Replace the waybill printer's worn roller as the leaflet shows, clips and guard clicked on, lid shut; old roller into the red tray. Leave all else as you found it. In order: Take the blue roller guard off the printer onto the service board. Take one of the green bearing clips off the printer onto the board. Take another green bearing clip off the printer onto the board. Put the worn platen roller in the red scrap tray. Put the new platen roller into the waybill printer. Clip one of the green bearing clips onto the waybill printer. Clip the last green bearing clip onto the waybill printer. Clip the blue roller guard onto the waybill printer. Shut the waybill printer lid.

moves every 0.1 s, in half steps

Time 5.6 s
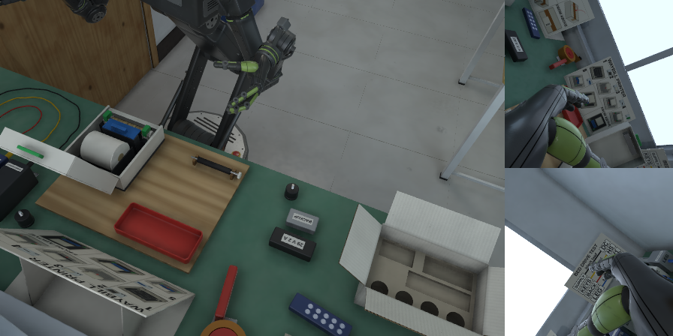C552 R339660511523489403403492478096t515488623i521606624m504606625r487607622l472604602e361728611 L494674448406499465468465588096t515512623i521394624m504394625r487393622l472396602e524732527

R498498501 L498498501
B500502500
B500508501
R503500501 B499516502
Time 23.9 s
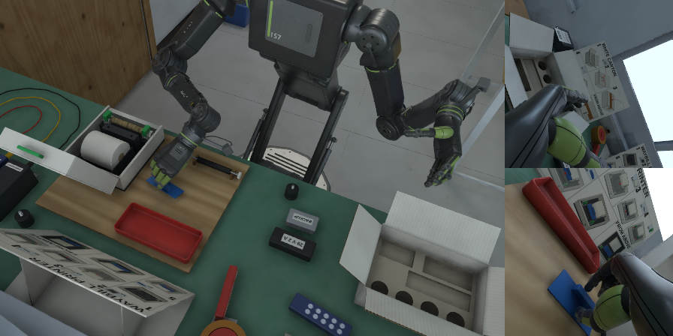C552 R451740418454589491461471413015t515524625i515565626m506543572r490540565l479540559e448713513 L605674395411499455458465584096t515512623i521394624m504394625r487393622l472396602e626732477

R497432502t500504500
R497420507t500498499i500506500m500501502
R489420526503500498500t500496499i500507500
R480432551511500495500e467470512
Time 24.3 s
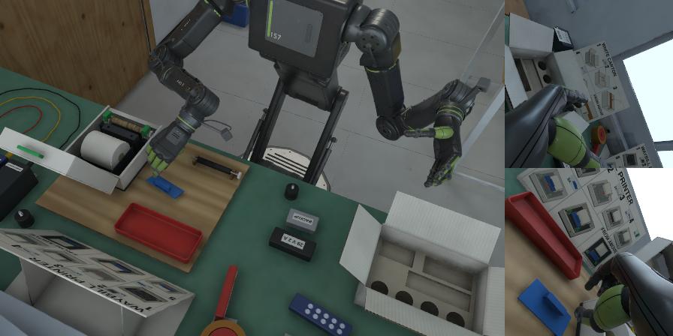C552 R450724421455589492460472413018t515523625i515569626m506543574r490540566l479540559e445709511 L605674395411499455458465584096t515512623i521394624m504394625r487393622l472396602e626732477

R470458572515500493500t500498500i500503500e461474532
R463484583519500493500e462482551
R462496589521500491500e464486559
R462498589521502491500e466484562
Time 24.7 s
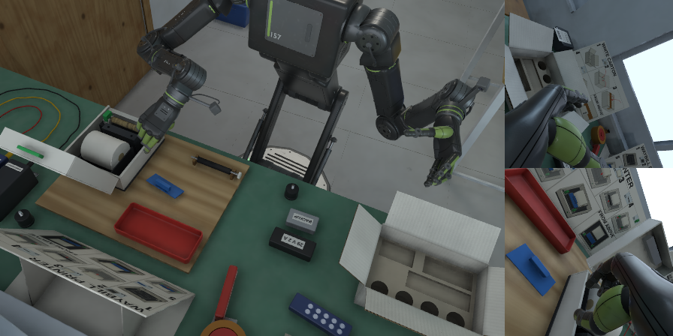C552 R443719438460592503459486410022t515521625i515572626m506544574r490540566l479540559e436704521 L605674395411499455458465584096t515512623i521394624m504394625r487393622l472396602e626732477

R464498588519502493500e469482566
R467498581518500491500
R474504562515500493500
R483508540509500496500
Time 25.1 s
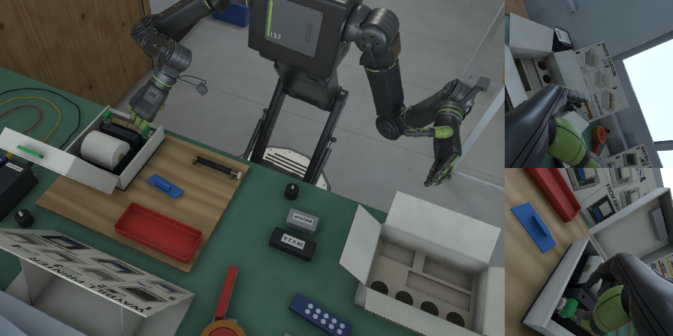C552 R436719455466593515458499409022t515521625i515572626m506544574r490540566l479540559e431700535 L605674396411499455458465584096t515512623i521394624m504394625r487393622l472396602e626732477

R493506519
hold
hold
R501514502
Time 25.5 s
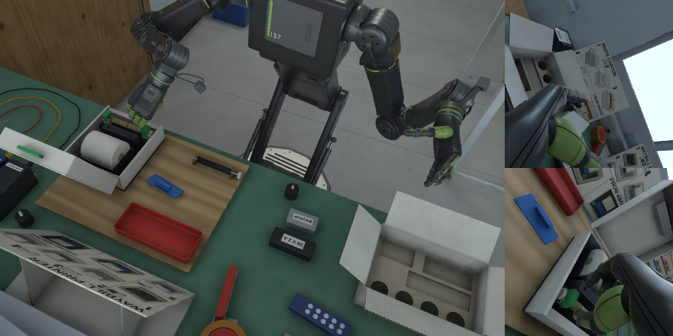C552 R435720457466593517459501409022t515521625i515572626m506544574r490540566l479540559e430700537 L605674395411499455458465584096t515512623i521394624m504394625r487393622l472396602e626732477

R501530502t500506500i500495500
R501532502
R501524502t500506500i500495500
R501512502t500505500i500494500
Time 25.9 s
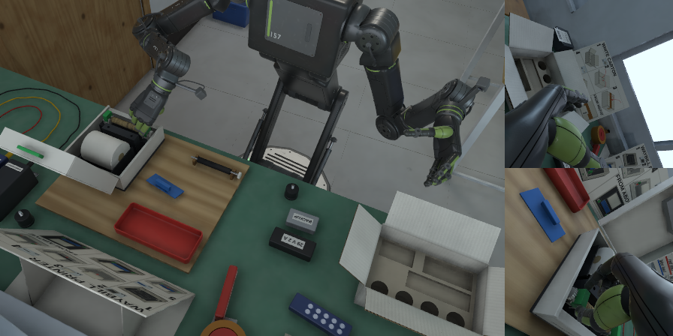C552 R436727458466593517458502409014t515526625i516568626m506544574r490540566l479540559e431702539 L605674396411499455458465584096t515512623i521394624m504394625r487393622l472396602e626732477

Rt500499500i500494500
R500500500t500499500i500496500
Rt501510497i501491497m500500499r500500499
Rt502522494i503483494m500500497r500500497l500500498
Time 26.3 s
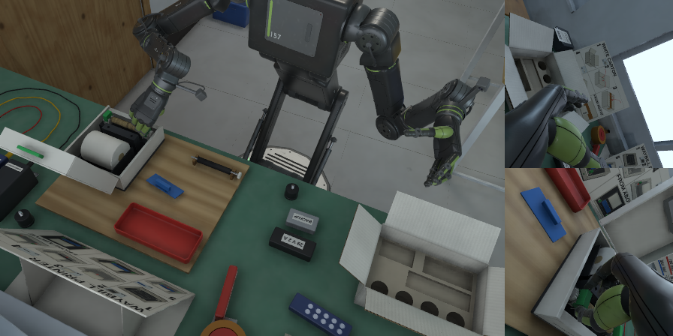C552 R436727457466593517458501409013t515526625i515564626m506544574r490540566l479540559e431702539 L605674395411499455458465584096t515512623i521394624m504394625r487393622l472396602e626732477

Rt503529490i504476490
Rt503527491m500500497r500500497l501500497
Rm500500497r500500497
R500496500m500500497l501500498
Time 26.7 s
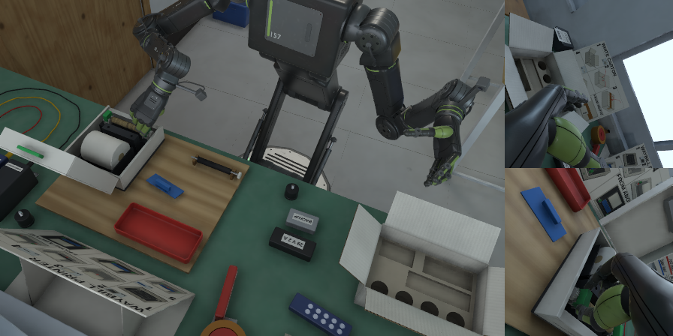C552 R436727457466593517458501409010t515528624i516564625m506544571r490540562l479540556e431702539 L605674396411499455458465584096t515512623i521394624m504394625r487393622l472396602e626732477

R501484502m500500497r500500497l500500498
R500470500
R500456500m500500497r500500497l500500498
R504458500
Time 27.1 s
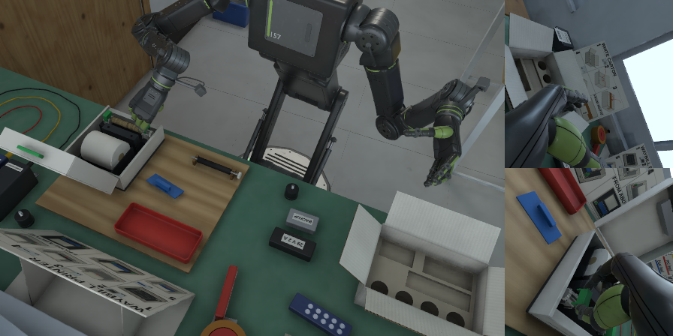C552 R436722457466593517458501409010t515528624i516564625m506544567r491540560l479540554e431701537 L605674395411499455458465584096t515512623i521394624m504394625r487393622l472396602e626732477

R514468489502488499500m500500497r499501497l500501498
R525480477502476499500
R533490469500470500500m500501497
R537496464497466499500r500501499l500501499
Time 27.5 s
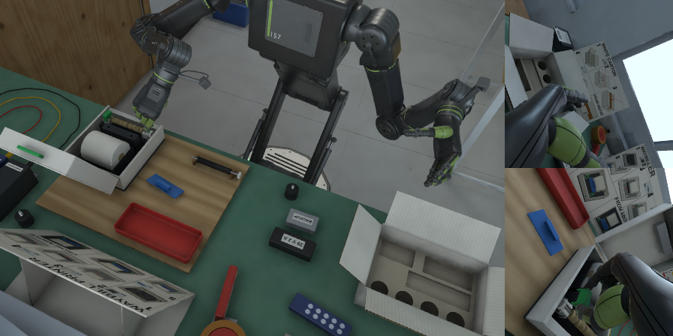C552 R441717453464592512472502404010t515528624i516564625m506544564r490541557l479541552e431700533 L605674395411499455458465584096t515512623i521394624m504394625r487393622l472396602e626732477

R538498463499464498500
R538500466500464500500
R534504468499464498500r500502499
R531506470499466498500
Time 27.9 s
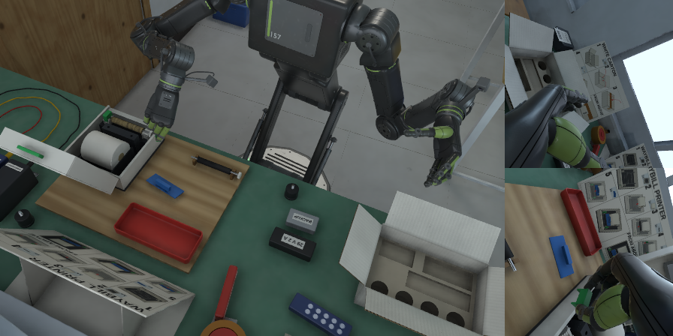C552 R449718444462593502500502400011t515528624i516564625m506545563r490542556l478542551e432700529 L605674395411499455458465584096t515512623i521394624m504394625r487393622l472396602e626732477

R527514475499470498500
R523524480499474498500
R516546485497484499500
R512568490
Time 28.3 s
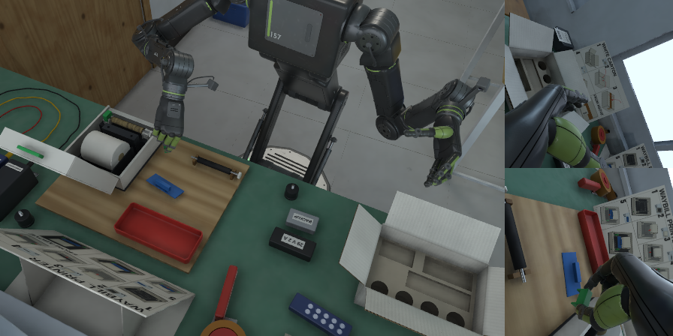C552 R454724439463593495518502402011t515528624i516564625m506545563r490543556l478542551e433703529 L605674395411499455458465584096t515512623i521394624m504394625r487393622l472396602e626732477

R508576497500500500500e513524516
R503572501
R499558503
R499536503t502520494i503481494
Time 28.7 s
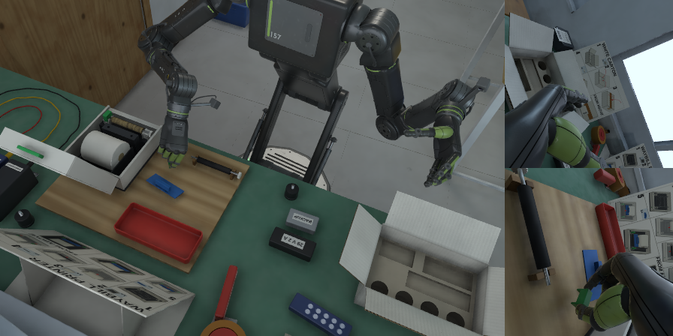C552 R455740438463593495518502402011t515528624i516564625m506545563r490543556l478542551e436708532 L605674395411499455458465584096t515512623i521394624m504394625r487393622l472396602e626732477

R499516503t501507498i501494498
Rt500499500i500501500
Rt500497500i499503500
Rt500495500i500505500
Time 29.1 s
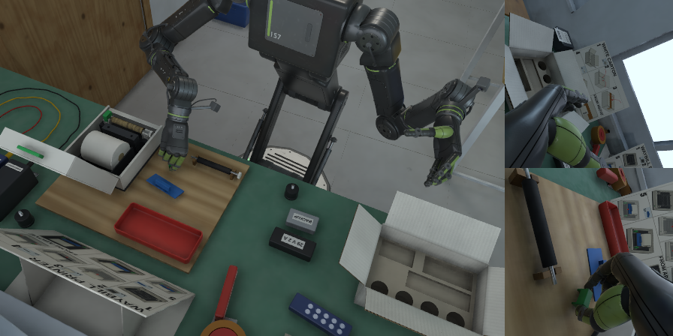C552 R455742438463593495518502402014t515526624i516566626m506545563r490543556l478542551e436708533 L605674396411499455458465584096t515512623i521394624m504394625r487393622l472396602e626732477

Rt500493500i499507500m500499505r500498504l500499501
Rt500495500m500499506r500499504l500498505
Rt500498500i499503500m500500507r500498507l500499504
Rm500500506l500499503
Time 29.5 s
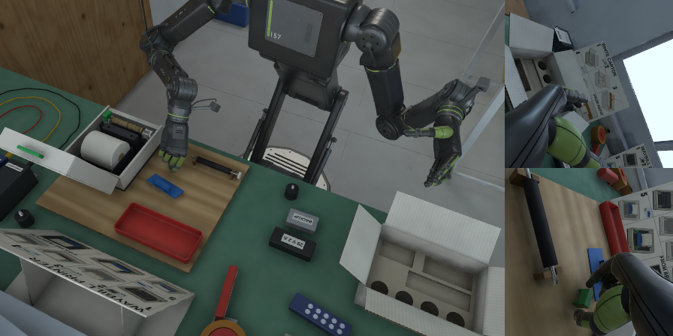C552 R455742438463593495518502402023t515521624i515573626m506544568r490541560l478540555e436708533 L605674395411499455458465584096t515512623i521394624m504394625r487393622l472396602e626732477

Rm500500505r500500503l501498503
Rr500500502l501499503
Rr500500502
Rm500500501
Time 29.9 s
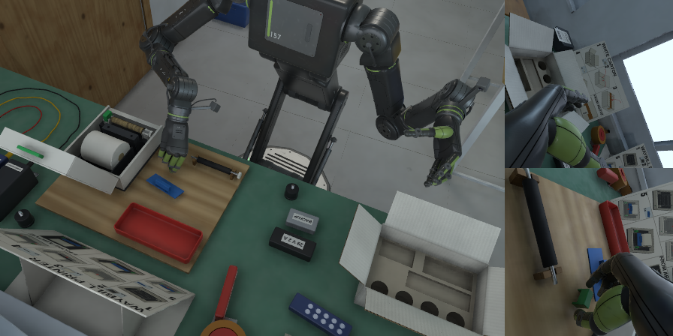C552 R455742438463593495518502402022t515521624i515573626m506544573r490541565l479539558e436708533 L605674395411499455458465584096t515512623i521394624m504394625r487393622l472396602e626732477

R500494500r500500502l500500501
R500474500l500500501
R498450501l500500501
R497426502
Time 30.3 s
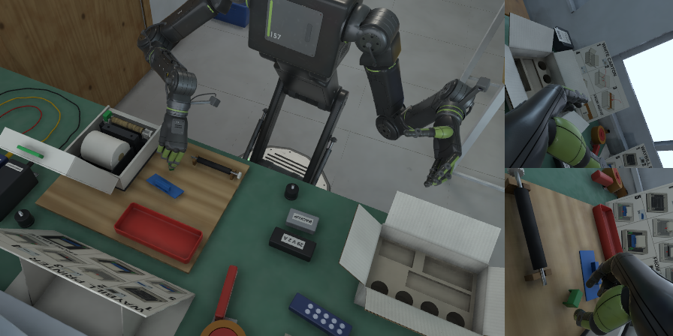C552 R454735438463593495518502402022t515521624i515573626m507544574r490541566l479539559e435707531 L605674395411499455458465584096t515512623i521394624m504394625r487393622l472396602e626732477

R492412505500502500500r500499500
R473420520500510500500
R449438535500518500500
R427466549500526500500
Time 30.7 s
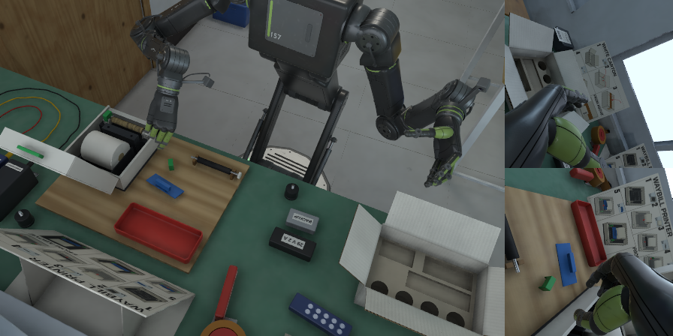C552 R447719443462593498509501400022t515521624i515573626m507544574r490540566l479539559e431700532 L605674395411499455458465584096t515512623i521394624m504394625r487393622l472396602e626732477

R415488557500530500500
R412498559500532500500
R414498558501532502500
R412498559503532501500
